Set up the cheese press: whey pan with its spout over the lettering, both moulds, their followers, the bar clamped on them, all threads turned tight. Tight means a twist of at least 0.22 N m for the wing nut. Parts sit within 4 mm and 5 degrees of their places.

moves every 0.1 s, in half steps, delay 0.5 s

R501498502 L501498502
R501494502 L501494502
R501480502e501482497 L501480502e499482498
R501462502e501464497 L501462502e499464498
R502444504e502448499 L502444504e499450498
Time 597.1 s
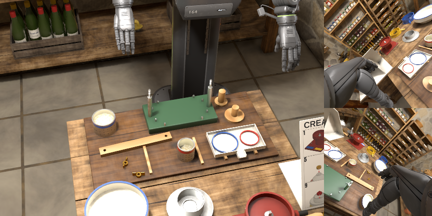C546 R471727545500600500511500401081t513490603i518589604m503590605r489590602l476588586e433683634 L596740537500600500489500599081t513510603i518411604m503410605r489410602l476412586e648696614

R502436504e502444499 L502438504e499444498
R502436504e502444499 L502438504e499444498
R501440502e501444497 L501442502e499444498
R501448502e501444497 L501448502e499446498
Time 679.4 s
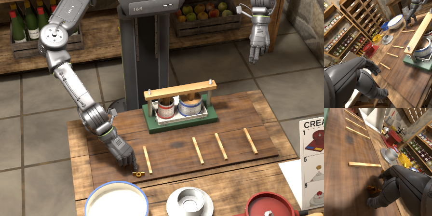C546 R466806483500600500582500443038t513509605i513583606m505537563r492534555l482533550e407729549 L578755560500600500512500599044t512489605i520432606m505432605r492466555l482467549e615713650

Rt500502500i500498500
Ri500499499
Ri500501499m500500501
Rt500501500
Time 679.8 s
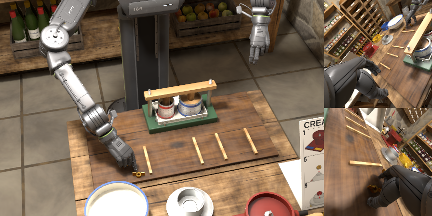C546 R466808483500600500582500443038t513509605i513583606m505537563r492534555l482533550e407730549 L578755560500600500512500599044t512489605i520432606m505432605r492466555l482467549e615713650

Rt500502500
Rt500502500i500508498
Rt500503500
Rt500503500
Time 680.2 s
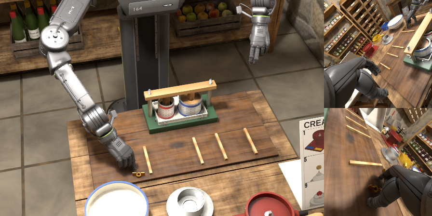C546 R466808483500600500582500443035t513510605i513578607m505537562r492534555l482533550e407731549 L578755560500600500512500599044t512489605i520432606m505432605r492466555l482467549e615713650

Rt500503500
hold
Rt500503500
hold
hold
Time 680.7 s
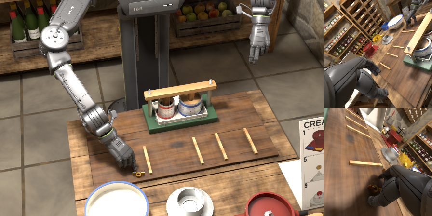C546 R466808483500600500582500443034t513513605i513583606m505537563r492534555l482533550e407731549 L578755560500600500512500599044t512489605i520432606m505432605r492466555l482467549e615713650

Rt500502500
hold
Rt500502500
Rt500503500
hold
Rt500503500
Rt500503500
Rt500503500
Rt500503500
Rt500503500
Rt500503500
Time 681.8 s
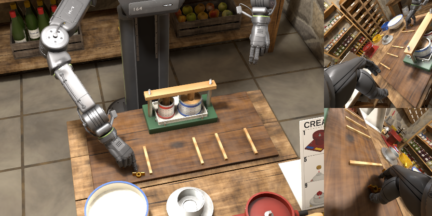C546 R466808483500600500582500443027t513521605i513584606m505537563r492534555l482533550e407731549 L578755560500600500512500599044t512489605i520432606m505432605r492466555l482467549e615713650

hold
Rt500504500
hold
Rt500504500
Rt500504500
Rt500504500
Rt500505500
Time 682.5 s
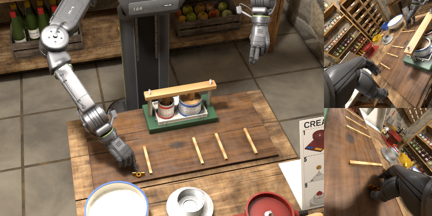C546 R466808483500600500582500443022t513526605i513584606m505537563r492534555l482533550e407730549 L578755560500600500512500599044t512489605i520432606m505432605r492466555l482467549e615713650

Rt500505499
Rt500502499i499500500
Rt500505498i500495501m500500499
Rt500509497i500490502m500500497r500500498l500500498
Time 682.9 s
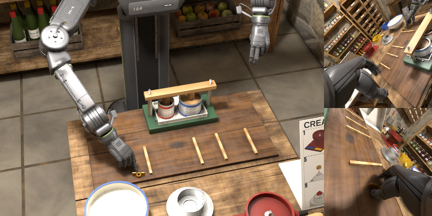C546 R466808483500600500582500443017t513530605i513584606m505537563r492534555l482533550e407730549 L578755560500600500512500599044t512489605i520432606m505432605r492466555l482467549e615713650

Rt501510496i501489502l501500498
Rt499499501i500501498m500500501r500500501l501500501
Ri500505498
Ri500504498
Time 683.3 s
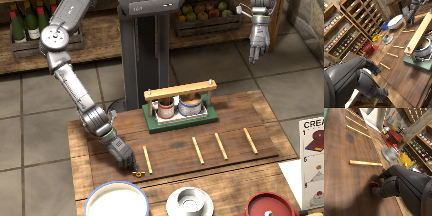C546 R466808483500600500582500443013t513535604i512583606m505537563r492534555l482533550e407730549 L578755560500600500512500599044t512489605i520432606m505432605r492466555l482467549e615713650

Rt500498501i500498499
Ri500496500
Ri500495500
Ri500494500
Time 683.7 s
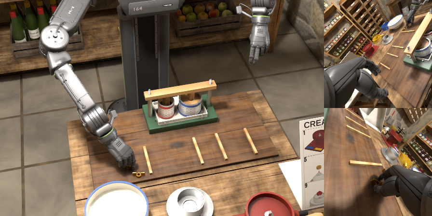C546 R466808483500600500582500443003t513540603i513575606m505537561r492534555l483533549e407731549 L578755560500600500512500599044t512489605i520432606m505432605r492466555l482467549e615713650

Ri500495500
Ri500495500
Ri500495500
Ri500495500
Ri500495500
Ri500495500
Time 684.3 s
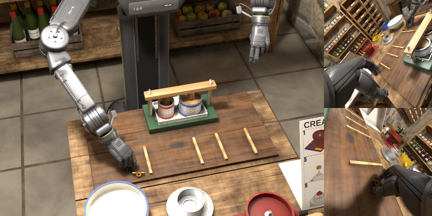C546 R466808483500600500582500443005t513537604i513572605m505537562r492534556l483533550e407730549 L578755560500600500512500599044t512489605i520432606m505432605r492466555l482467549e615713650

Ri500499500
Rt500505498i500496499m500500499r500500499
Rt501510496i501492498m500500497r500500498l500500498
Rt501512495i501489498r500500497
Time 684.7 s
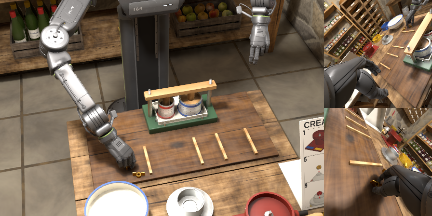C546 R466808483500600500582500443002t513537604i513566605m505537562r492534556l483533550e407731549 L578755560500600500512500599044t512489605i520432606m505432605r492466555l482467549e615713650

Rm500500497l500500498
Rm500500497r500500498l500500498
Rr500500498
R499496503t502509496i501489498m500500497r500500498l500500498
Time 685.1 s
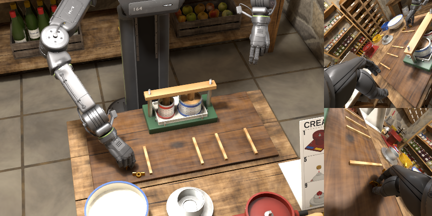C546 R466808483500600500582500443001t513537604i513564605m505537562r492534555l483533550e407730549 L578755560500600500512500599044t512489605i520432606m505432605r492466555l482467549e615713650

R501482504
R507464508m500500498r500500498l500501498
R532448530m500500498r500500498e495448491
R564438555
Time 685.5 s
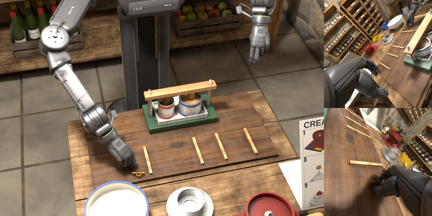C546 R466808483500600500582500443000t512539604i513563605m505537558r492534552l482533547e407731549 L578755560500600500512500599044t512489605i520432606m505432605r492466555l482467549e615713650

R587434577500502500500m500501498r499501498l500501498
R602432591e521422487
R608430596e524438490
R610430597
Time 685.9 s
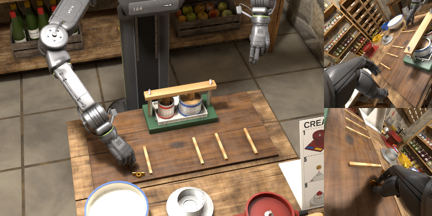C546 R466805483500600500582500443000t513539603i513563605m505537555r492534550l482534545e406729549 L578755560500600500512500599044t512489605i520432606m505432605r492466555l482467549e615713650

R610430597499502498500t500509496r500501499
R610430597
R612428597
R612428597502502499500e571468486
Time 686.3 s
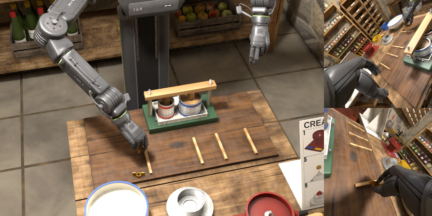C546 R479795494500600499582500443000t513539603i513563605m505538553r491534548l482535543e408716547 L578755560500600500512500599044t512489605i520432606m505432605r492466555l482467549e615713650

R610430597502502499500e584462488
R610430597
R610430597
R610430597499502498500
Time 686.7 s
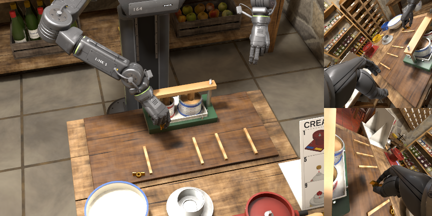C546 R497784510500600499581500442000t512539603i513563605m505538553r491535547l482535543e413709545 L578755560500600500512500599044t512489605i520432606m505432605r492466555l482467549e615713650

R605440593e603468507
R599454588e605472513
R574486567
R544518541
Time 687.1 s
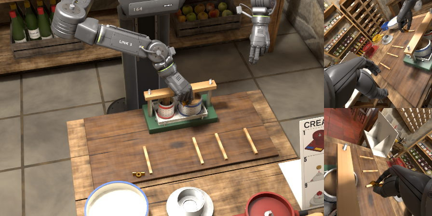C546 R517772526500600500581500441000t512539603i513563605m505538553r491535547l482535543e426703543 L578755560500600500512500599044t512489605i520432606m505432605r492466555l482467549e615713650

R516528518
R502520508t502509497r500501500
hold
hold
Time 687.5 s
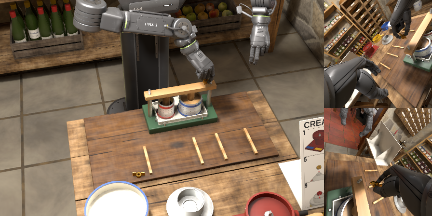C546 R535762541500600499580499440000t512539603i513563605m505538553r491535547l482535543e443698544 L578755560500600500512500599044t512489605i520432606m505432605r492466555l482467549e615713650

hold
R498498501
hold
hold
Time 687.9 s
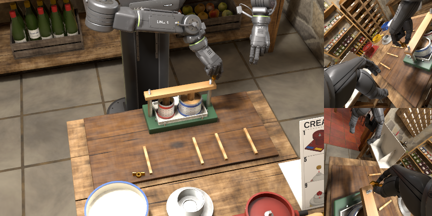C546 R541764546500600499580499440000t512538603i513563605m505538553r492535547l482535543e450699545 L578755560500600500512500599044t512489605i520432606m505432605r492466555l482467549e615713650

R496498499
hold
R496500499
hold
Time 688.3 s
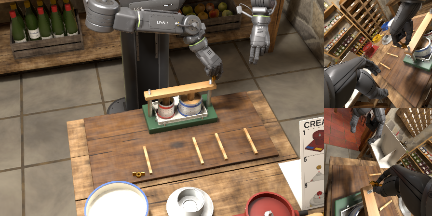C546 R541765546500600499580499440000t513538604i513563605m505538553r492536547l482535543e450700544 L578755560500600500512500599044t512489605i520432606m505432605r492466555l482467549e615713650

hold
hold
R488498508502500499500
R480500515503502497500
R480500515
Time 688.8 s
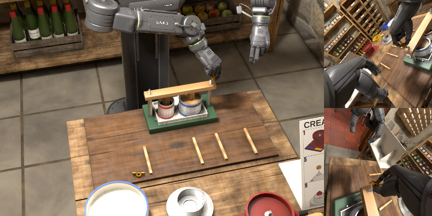C546 R541765546501600499580499440000t513538604i513563605m505538553r492536547l482535543e450700544 L578755560500600500512500599044t512489605i520432606m505432605r492466555l482467549e615713650

R486500509504500499500
hold
hold
R499498503500500500500
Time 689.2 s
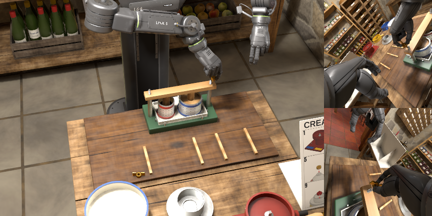C546 R540765546501600500580499440000t513538604i513563605m505538553r492536547l482535543e450700544 L578755560500600500512500599044t512489605i520432606m505432605r492466555l482467549e615713650

hold
hold
R498500501
R500504500497500499500
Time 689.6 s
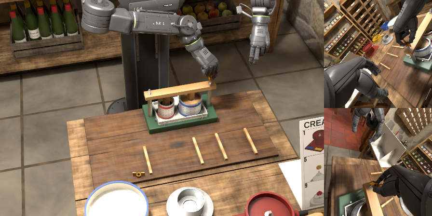C546 R538765548501600502580500440000t513538604i513563605m505538553r492536547l482535543e447700544 L578755560500600500512500599044t512489605i520432606m505432605r492466555l482467549e615713650

R500508500
R498510501
R498510501
R498510501
R499510503
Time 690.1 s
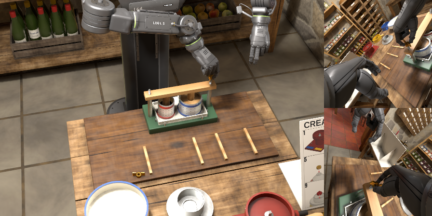C546 R538765548501600502580500440000t513538604i513563605m505538553r492536547l482535543e447700544 L578755560500600500512500599044t512489605i520432606m505432605r492466555l482467549e615713650

R499510503
R498510501
R496510501
R496510501
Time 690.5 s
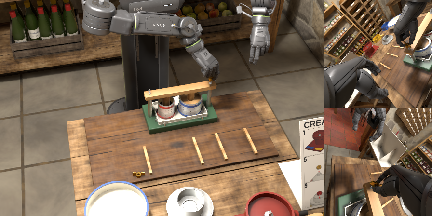C546 R538767547502600501580499440000t513538604i513563605m505538553r492536547l482535543e448701544 L578755560500600500512500599044t512489605i520432606m505432605r492466555l482467549e615713650

R496512501
R498510501
hold
hold
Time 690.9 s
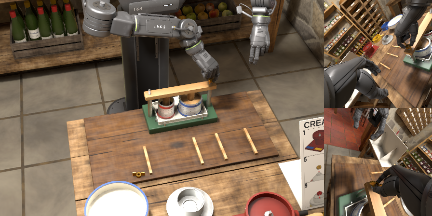C546 R538769547502600501580499440000t513538604i513563605m505538553r492536547l482535543e448703544 L578755560500600500512500599044t512489605i520432606m505432605r492466555l482467549e615713650

R498500501t501508497i501493499
Rt500503499i500497500
R500498500t500499500i500501500
R502498499t500499500i500501500
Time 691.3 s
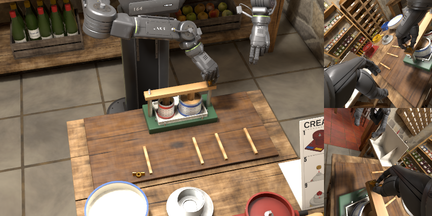C546 R538771547502600501580499440000t513538604i513562605m505538553r492536547l482535543e448704543 L578755560500600500512500599044t512489605i520432606m505432605r492466555l482467549e615713650

R503500497t500498500i500502500
R503500497t500498500i500503500
R505500496t500494499i500506500m500500501r500499501l500499501
R505496496t500481499i500511500m500499505
R503478497t501475498i500509500m500498506r500499505l500499504e503482503
R496460495500502500500t500482499i500504500m500499506r500499504e495470504
R480454471500508500500t500494500i500499500m500500505e480468502
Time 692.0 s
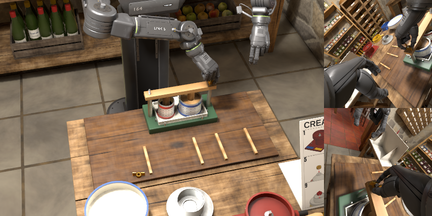C546 R539771547502600501580499440004t512534605i513564605m505538553r492536547l482535543e448704543 L578755560500600500512500599044t512489605i520432606m505432605r492466555l482467549e615713650

R464464438500516500500i500497500r500499503l501499503e464478499
R446492404500524500500t500502501i500496500
R434522385500528500500i500495500r500499502
R427542374498530501500i500495500r500500502l500500501
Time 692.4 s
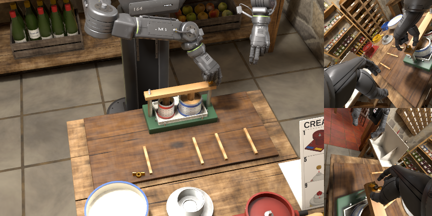C546 R540770546502600501580499440025t513517604i513574605m505536557r492535549l482534544e449704544 L578755560500600500512500599044t512489605i520432606m505432605r492466555l482467549e615713650

R422550372498532501500l500500501e456532493
R417554375499532503500e461530496
R411554379499532503500
R406554383498532501500
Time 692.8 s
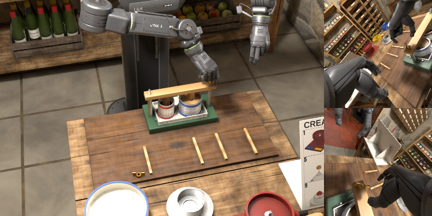C546 R535764538502600501575499434030t513511604i513572605m505536562r492533553l482533549e444700544 L578755560500600500512500599044t512489605i520432606m505432605r492466555l482467549e615713650

R401554387498532501500
R396554390498530501500e468534500
R391554394498532501500
R386552400498532501500
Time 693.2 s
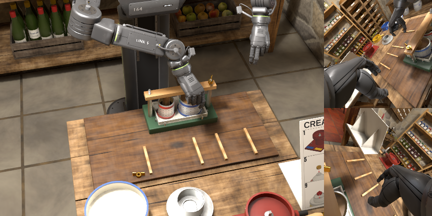C546 R523772516502600501562500422028t513512605i513567605m505536562r492533555l482533550e436705542 L578755560500600500512500599044t512489605i520432606m505432605r492466555l482467549e615713650

R384552405498532501500
R384550411499530503500
R392550419501526502500e494536502
R418550440500520500500
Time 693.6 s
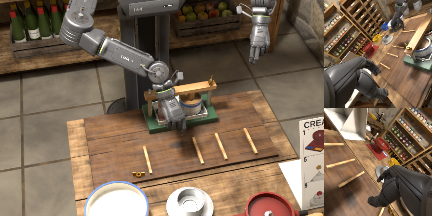C546 R507782496501600500547500412027t513512605i513567605m505536562r492533555l482533550e429711542 L578755560500600500512500599044t512489605i520432606m505432605r492466555l482467549e615714650

R450546461498514501500
R476534483
hold
hold
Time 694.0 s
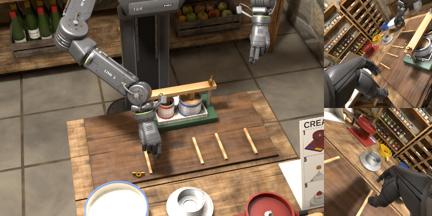C546 R489790480501600500530500405027t513512605i513567605m505536562r492533555l482533550e424717543 L578755560500600500512500599044t512489605i520432606m505432605r492466555l482467549e615713650

hold
hold
hold
hold
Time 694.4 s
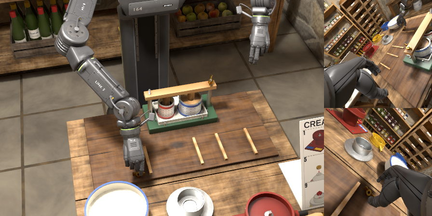C546 R478799471500600500521500402027t513512605i513567605m505536562r492533555l482533550e424723543 L578755560500600500512500599044t512489605i520432606m505432605r492466555l482467549e615713650

R501498504
hold
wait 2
R499504503t500502500i500498500
R499510503t500504500i500495500
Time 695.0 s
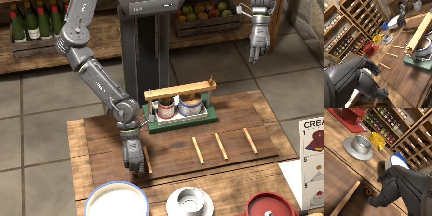C546 R478799471500600500521500402027t513512605i513567605m505536562r492533555l482533550e425723543 L578755560500600500512500599044t512489605i520432606m505432605r492466555l482467549e615713650

R497520503t500504500
R497526503500502500500t500504500i500496500
R497530503t500504500i500496500
R497530503t500504500i500496500
R497526503t500504500i500496500
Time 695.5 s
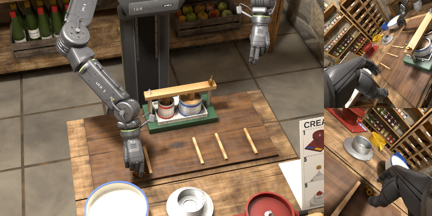C546 R478799471500600500521500402027t513512605i513567605m505536562r492533555l482533550e425723543 L578755560500600500512500599044t512489605i520432606m505432605r492466555l482467549e615713650

R497520503t500505500i500496500
Rt500505500i500496500
Rt500505500i500496500
Rt500504500i500496500
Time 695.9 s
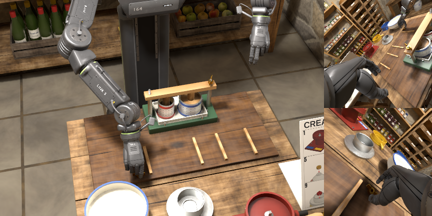C546 R478803471500600500520500402019t513517605i513561605m505536562r492533555l482533550e426726543 L578755560500600500512500599044t512489605i520432606m505432605r492466555l482467549e615713650

Rt500505500i500496500
Rt500505500i500496500
Rt500502499i500498499
Rt500506498i500494498m500500499r500500499l500500499
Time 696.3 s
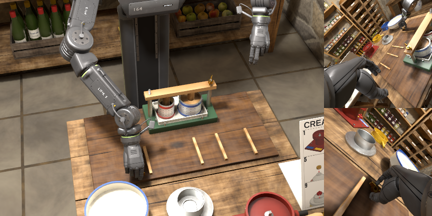C546 R478807471500600500520500402012t513522605i513557605m505536562r492533555l482533550e427728544 L578755560500600500512500599044t512489605i520432606m505432605r492466555l482467549e615713650

Rt501510496i502490496m500500497r500500498l500500498
Rt501512496i502489496r500500497l501500498
Rm500500497l501501498
Rm500500497r500500498l501501498
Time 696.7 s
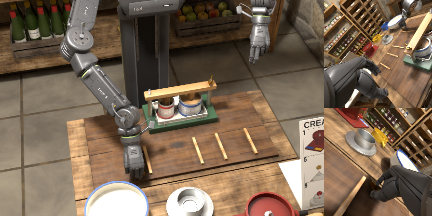C546 R478808471500600500520500402006t513526605i513554606m505536562r492533555l482533550e427728544 L578755560500600500512500599044t512489605i520432606m505432605r492466555l482467549e615713650

Ri501490497r500500498l500500498 Lt500505501i499495501m499507498
Rm500500497r500500498l500500498 Lt500512501i496487501m499522485
Lt500518499i495484499m499528469
Rm500500498r500500498l500500498 Lt501516497i495486497m500521465
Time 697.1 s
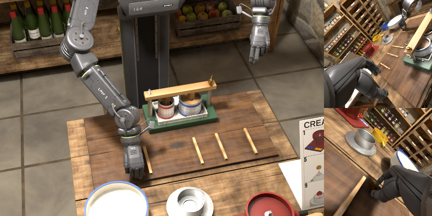C546 R478808471500600500520500402004t513528604i514552605m505537560r492533553l482533548e427729544 L578755560500600500512500599044t512489605i520432606m505432605r492466555l482467549e615713650

Li498491498m500509475
Ri502489497m500501498r500501498l500501498 Lt500505499i498496499m501501489
Lm501500495
Li499500500
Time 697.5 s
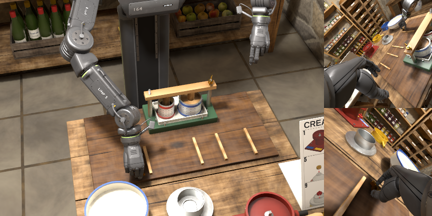C546 R478808471500600500520500402004t513528604i513552605m505537556r492533551l482533546e427729544 L578755560500600500512500599048t512495606i518425607m505443601r492466555l482467549e615713650

Lt500496501i500501500l500501501
R499486504r499501499l500501500 L487500498500496500500t500488501i500506501
R499468509500502500500 L470500493502492499500t500484501i500511501
R502446533502510499500e475458495 L445502484504484499500t500487501i500514501
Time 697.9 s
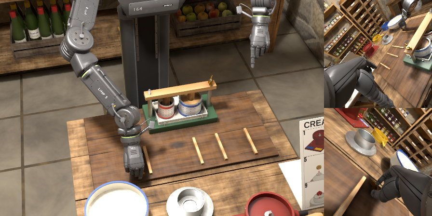C546 R478808471500600500520500402004t513528604i513553605m505537554r492534549l482534544e427729544 L578755560500600500512500599060t513510603i514411604m505463565r492466555l482467549e615713650

R505428563502520499500e461440498 L417502476504478501500t500488500i500513500
R511418595502530499500e454434502 L392502469506470500500t500495500i500510500
R515410613502534499500e456436506 L375504464506466500500t500496500i500505500
R516406623502538499500e468440506 L371504463506464500500t500499500
